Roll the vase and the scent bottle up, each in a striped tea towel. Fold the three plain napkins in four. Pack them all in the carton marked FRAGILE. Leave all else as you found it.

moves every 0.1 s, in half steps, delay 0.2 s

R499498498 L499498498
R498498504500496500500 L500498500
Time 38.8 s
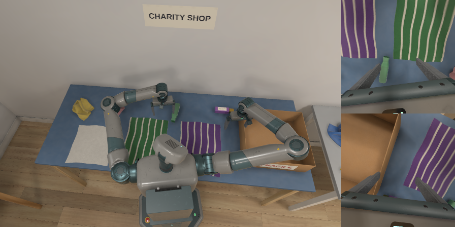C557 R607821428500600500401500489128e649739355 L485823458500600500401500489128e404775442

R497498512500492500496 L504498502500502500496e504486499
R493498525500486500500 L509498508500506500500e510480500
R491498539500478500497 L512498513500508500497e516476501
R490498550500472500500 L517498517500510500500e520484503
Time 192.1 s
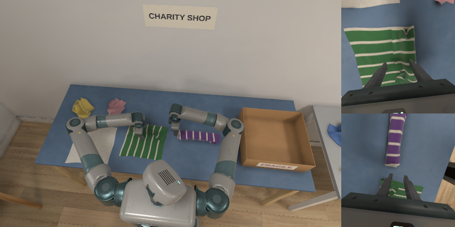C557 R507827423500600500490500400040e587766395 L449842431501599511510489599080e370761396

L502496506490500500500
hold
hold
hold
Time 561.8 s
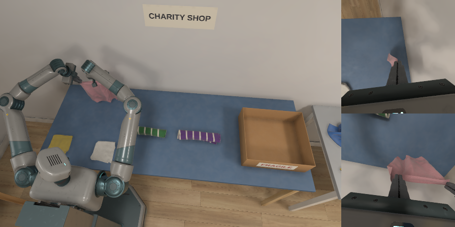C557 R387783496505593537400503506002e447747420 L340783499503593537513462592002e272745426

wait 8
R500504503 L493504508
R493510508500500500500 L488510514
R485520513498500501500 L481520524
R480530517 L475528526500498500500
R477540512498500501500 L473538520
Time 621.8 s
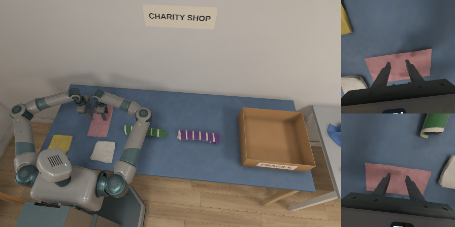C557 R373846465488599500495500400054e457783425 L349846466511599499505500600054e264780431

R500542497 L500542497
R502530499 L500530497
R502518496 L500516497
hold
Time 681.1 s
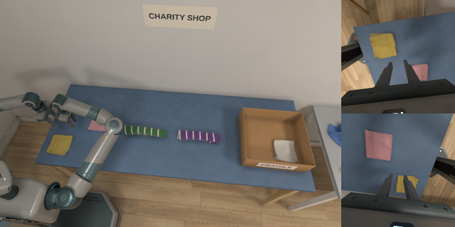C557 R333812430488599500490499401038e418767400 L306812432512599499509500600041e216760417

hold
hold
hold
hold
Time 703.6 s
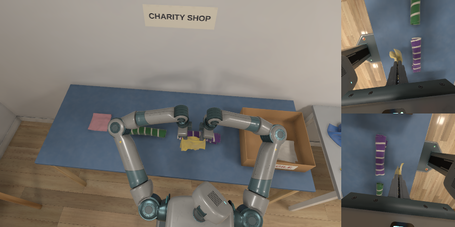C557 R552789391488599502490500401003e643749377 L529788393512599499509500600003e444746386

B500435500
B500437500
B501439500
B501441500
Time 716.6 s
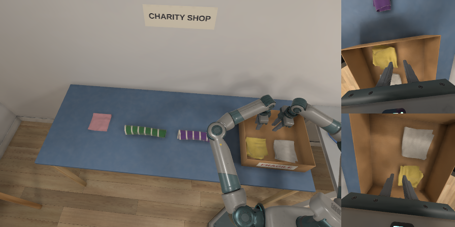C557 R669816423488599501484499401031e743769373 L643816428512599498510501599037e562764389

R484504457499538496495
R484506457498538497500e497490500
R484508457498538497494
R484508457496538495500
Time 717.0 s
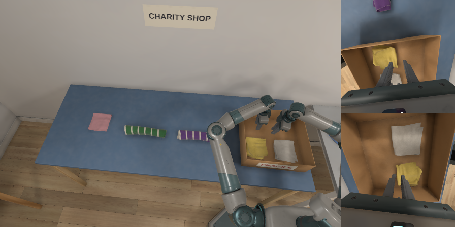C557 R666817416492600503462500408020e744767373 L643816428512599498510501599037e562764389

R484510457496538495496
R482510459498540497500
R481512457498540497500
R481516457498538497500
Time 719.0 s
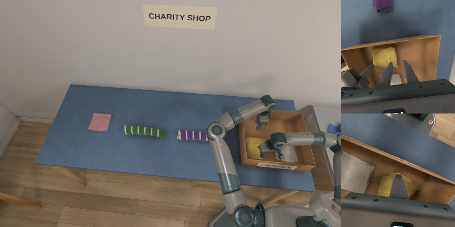C557 R652849386500600500401500488000e736777377 L643816428512599498510501599037e562764389

R500528497
R500514497
R500506497
hold
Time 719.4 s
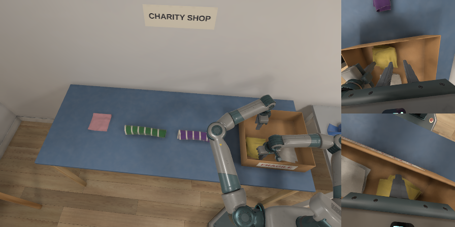C557 R652855385500600500401500488000e736780377 L643816428512599498510501599037e562764389

hold
hold
hold
hold
R502498499
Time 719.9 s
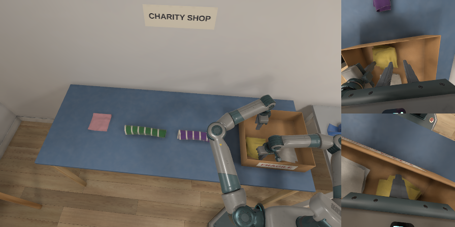C557 R652855385500600500401500488000e736781377 L643816428512599498510501599037e562764389

R502500499
hold
R500502497
R503502498
R506502498
R512500499
R513500498
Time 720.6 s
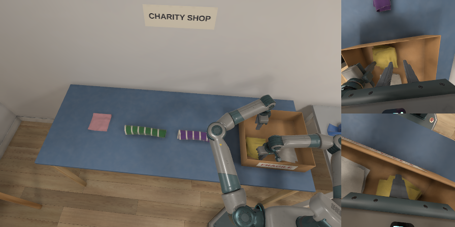C557 R652856385500600500401500488000e736782377 L643816428512599498510501599037e562764389

R513502498
R512502499
R512502499
R512500499
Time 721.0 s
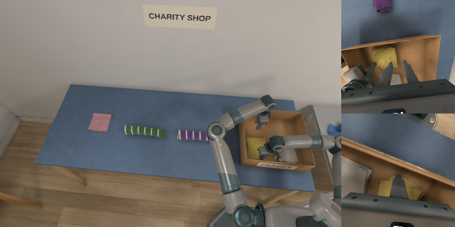C557 R654856385500600500401500488000e738782376 L643816428512599498510501599037e562764389

R513502498
R514502499
R514502499
R513502498
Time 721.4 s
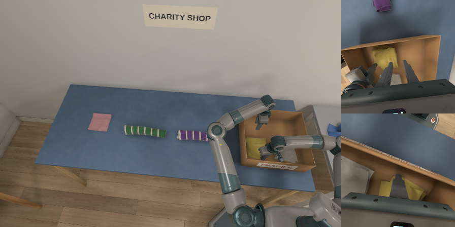C557 R656857385500600500401500488000e740782376 L643816428512599498510501599037e562764389

R510502497
hold
hold
hold
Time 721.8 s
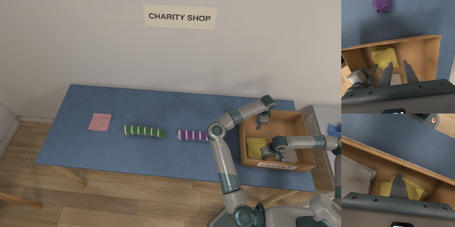C557 R658857386500600500401500488000e742782375 L643816428512599498510501599037e562764389

R502494499 L500506493500500500497
R502486499500502500500 L497514490502500499490
R502474499 L495524484
R502466499502500499500 L493530478502498499495
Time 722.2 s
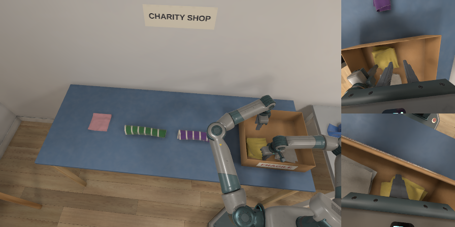C557 R659856386500600500401500488000e742782375 L643817427512599498510500599027e561765389

R502468499502490499500 L494534475
R503474500500478500500 L494534475500500500496
R508480504500468500500 L495532476
R514482509500464500500 L498530477500500500496
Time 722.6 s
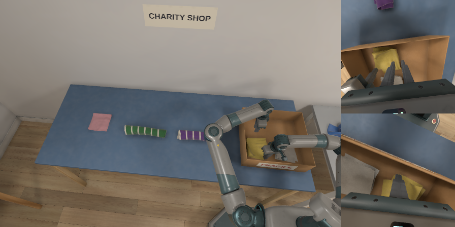C557 R659851386500600500401500485000e743779375 L642822424512599499510500600018e558768388

R520486510500460500500 L498526477e493512500
R523486511500460500500 L496524478500500500496e489510498
R524488512500460500500 L496522478
R522490513500460500500 L497522480
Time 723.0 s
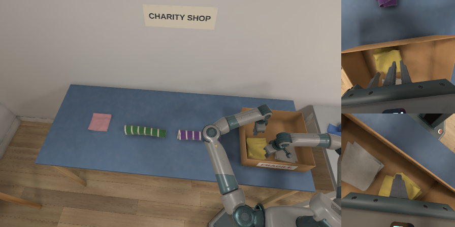C557 R662848388500600500408500460000e746778373 L641829420512599499510499600010e555771388

R521492515500460500500 L497522482
R520494513500460500500 L497522482500500500497
R517496513502460499500 L497522482
R513498510502460499500 L497522482
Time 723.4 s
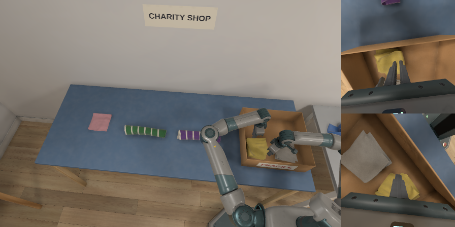C557 R666847391500600500422500438000e749778372 L641833417512599500510499600004e553773388

R508500511502460499500 L497522485
R508500511500460500500e502500499 L497520485500500500495
R507502512500460500500 L499520486
R507502512500460500500 L499520486
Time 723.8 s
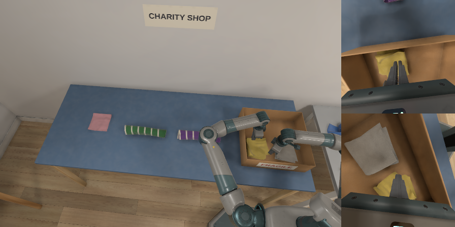C557 R668847393500600500440500420000e750779372 L640837414512599499510499600000e551776387

R506502511500460500500 L499520486
R507504510500460500500 L498520487
R506504508500460500500 L497522490
R505506506500460500500 L498526491
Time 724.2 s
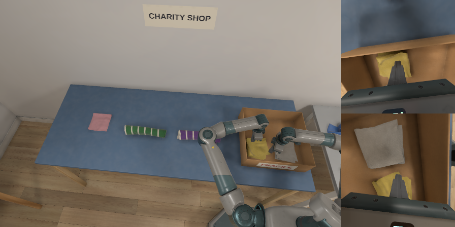C557 R669848395500600500459500409000e750779371 L640841412512599499510499600000e551777387

R502510503500466500500 L500530493
R500514500500474500500 L499534496e501518502
R499524498502484499500 L499540496e501522502
R499530498 L499542498e501522502
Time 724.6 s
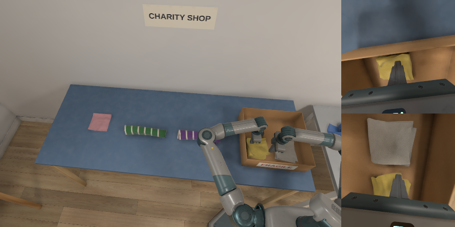C557 R670850397500600499483499401000e751781371 L640847411512599499510499600000e550781387

R500532497 L499538498
R500524497 L499528498
R500514497 L500516497
L500506497
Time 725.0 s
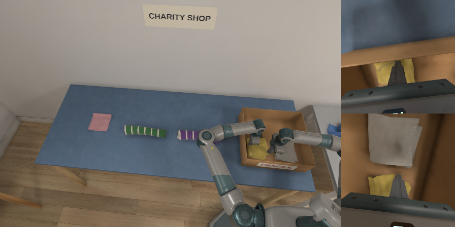C557 R670855397500600500487500401000e750784372 L640854411512599499510499600000e550784387

hold
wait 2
R500500500
L500500497
R499502498 L500502497
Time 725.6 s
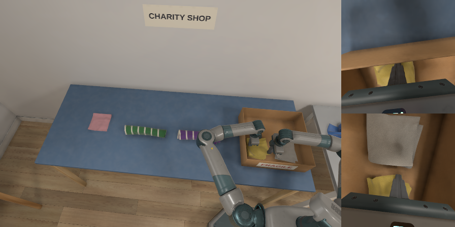C557 R670856397500600500487500401000e750785372 L640855411512599499510499600000e550785388

R500502497
L502502499
R500500497 L502502499
R498500494
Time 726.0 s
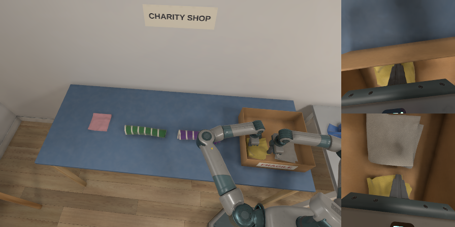C557 R670857397500600500487500401000e750785372 L640856411512599499510499600000e550785388

R494502489 L499502498
R492502486
R491502484
R493502483
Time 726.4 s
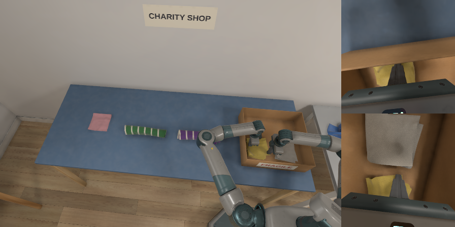C557 R669857396500600500487500401000e750786372 L640856411512599499510499600000e550786388

R493500483
R493500483 L502500499
R491502484
R491500484
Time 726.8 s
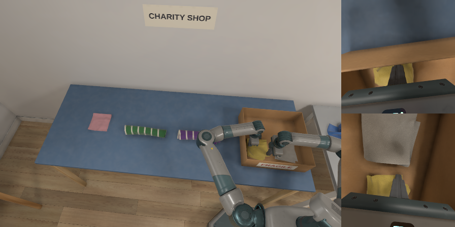C557 R668857393500600501486501401000e749786372 L640856411512599499510499600000e550786388

R491500482
R491502482 L500500497
R493502483
hold
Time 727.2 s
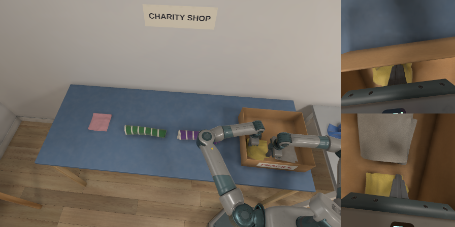C557 R666857391500600501486501401000e749786373 L640856411512599499510499600000e550786388

R498502494498500501500
hold
hold
R500492497 L499490498
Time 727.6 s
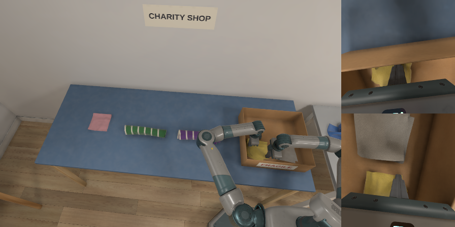C557 R665857389500600501487501401000e748786373 L640856411512599499510499600000e550786388

R500482497 L499480498
R502466499 L499462498498500501500
R502452499 L499450498
R501446502 L500444500
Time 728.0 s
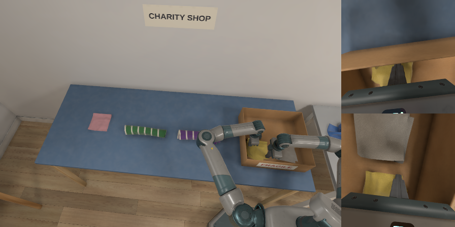C557 R665856389500600500487500401000e748785373 L640855411512599499510499600000e550784388

R502446503501500502510 L500446500499500498510
R503450510501498504508 L500448503500500500508
R504452519 L501452504500500500507
R504454529499498506503 L502456506
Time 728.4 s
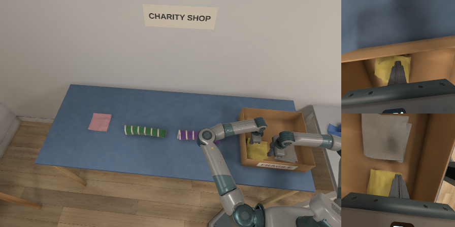C557 R666846390499600500487500401010e749779372 L639845411512599498510500600010e550780387

R503456538499498506507 L502458509500500500503
R503458545502498506500 L502460513e511478502
R505460551502498506504 L503462515500500500504e514476502
R506460555502498506500 L502462516
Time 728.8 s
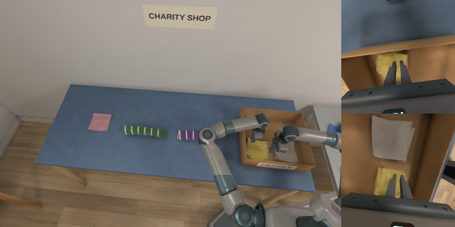C557 R666838396496600500488499401013e750776371 L640837413512599498510500600013e551776387

R506460558502500506503 L501464519500500500503
R507462560502500506500 L503466520
R508464561502498506504e488486504 L504466522500500500504
R508464558 L504464522
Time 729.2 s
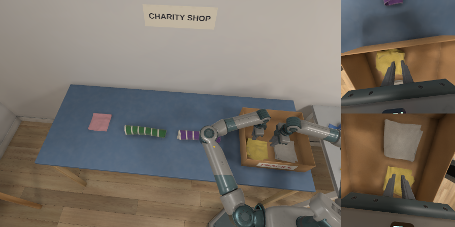C557 R667831406492600500489499401020e749774371 L640831416512599498510501600020e553772388

R507462557502498506504 L503464525500500500504
R508464554 L506466528
R511464552502500503505 L507466532501500502504
R512466550 L510466540
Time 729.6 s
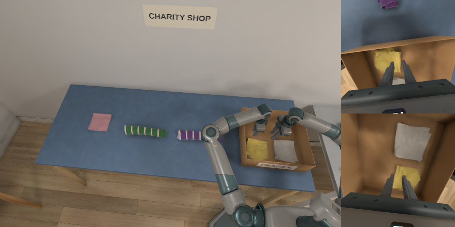C557 R668825417488599500490499400028e747771372 L641825421512599498510501600028e556769388

R512466550502500499503 L513466545502500499504
R513468548 L516468548
R512472543 L516472548
R511478534 L513478540
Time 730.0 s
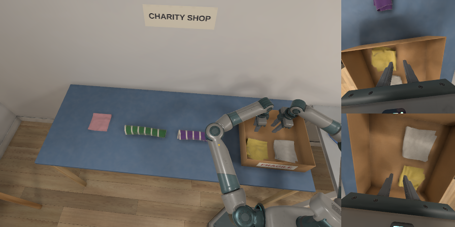C557 R670820426487599501490499400036e744769373 L642820428512599498510501599036e560767389

R508484524 L510484530501500502500
R504490512 L506490515
R501494504503500500503 L504494505501500502503
hold
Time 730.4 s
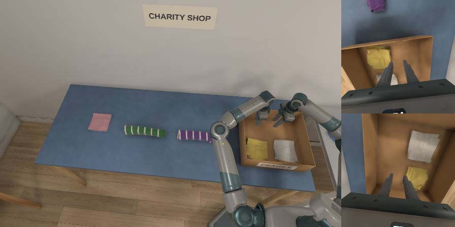C557 R672815433488599500490499400036e739767374 L645815436512599498510501599036e568765390

R500498497500500500500
R500498497
hold
hold
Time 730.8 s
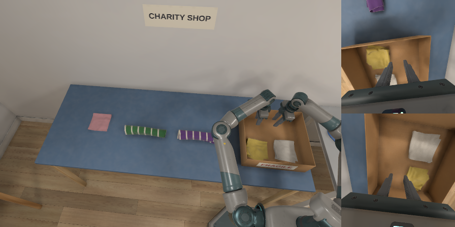C557 R673815434488599501490500400039e740767374 L645815437512599498510501599039e568765390

hold
R496498488500506500500
R493498478502514499500e506496498
R489498461500522497500e511492494
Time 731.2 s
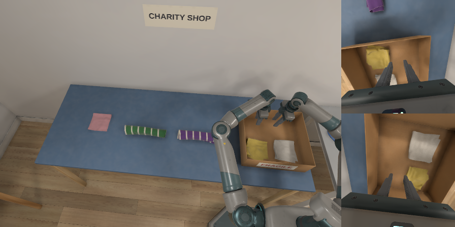C557 R672815433488599501489499401039e739767374 L645815437512599498510501599039e568765390

R486500451499528496500e511492494
R482502441498534497500e511492494
R481502437498538497503
R481504437498540497500
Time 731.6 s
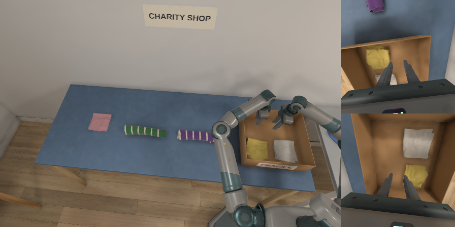C557 R670815426490599503473500404039e742765373 L645815437512599498510501599039e568765390

R481504437496540495500
R480504440496540495500
R482506441496540495500
R482510441496540495500
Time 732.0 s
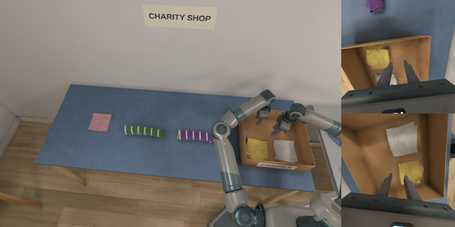C557 R666816415494600504450500414042e744763372 L645815437512599498510501599039e568765390

R483514443498538497500
R482522441496538498500
R482530441496538498500e494500502
R481538444496538498500
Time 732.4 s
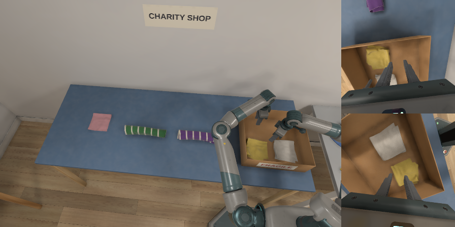C557 R663819405497600504430501429042e744762372 L645815437512599498510501599039e568765390

R481542447496538498500
R482546449496538498500
R484552452497538500500
R489554458497536500500
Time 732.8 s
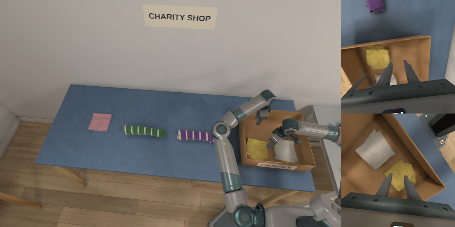C557 R660827395499600502415501448042e742763372 L645815437512599498510501599039e568765390

R491554464497534500500
R493554468497528500500
R494556472498520501500
R495560479500514503500
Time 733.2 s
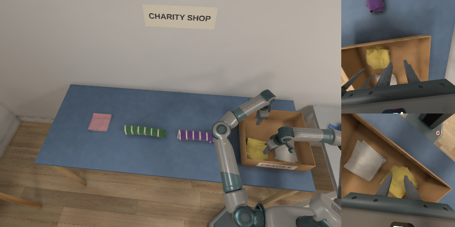C557 R658836389500600501406501466042e741766373 L645815437512599498510501599039e568765390

R498562484500512503500
R498560491e501538504
R499556496e498532504 Le502496499
R499544496
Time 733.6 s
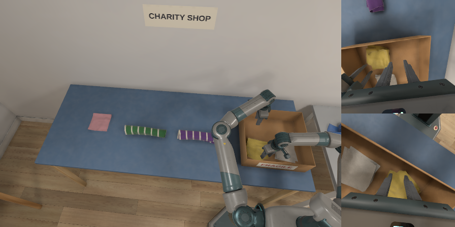C557 R657847386499600500403499475042e741773374 L645815437512599498510501599039e568765390

R500532497500500500500
R500518497
hold
hold
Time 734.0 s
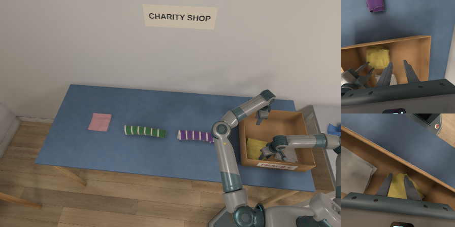C557 R657855385499600500403499475042e741778375 L645815437512599498510501599039e568764390

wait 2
R499500498
R499502498
R500504497
R500504497
R500504497
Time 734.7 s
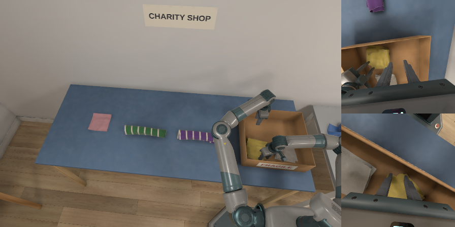C557 R657856385499600500403499475042e741778375 L645815437512599498510501599039e568764390

R500504497500500500496
R500504497
R502504499
hold
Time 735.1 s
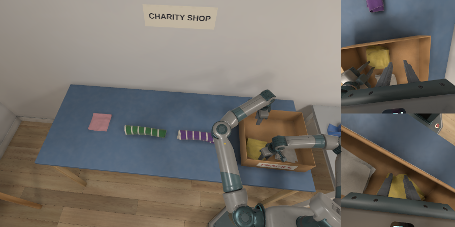C557 R657857385499600500403499475038e741779375 L645815437512599498510501599039e568764390

R502504499500500500493
hold
R502504499499500498494
hold
R502504499500500497494
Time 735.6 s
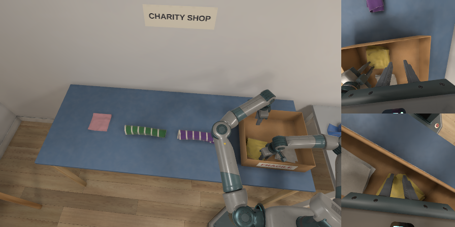C557 R657857385498600500403498475025e741779375 L645815437512599498510501599039e568764390

hold
R503502498502500499493
hold
R503504498
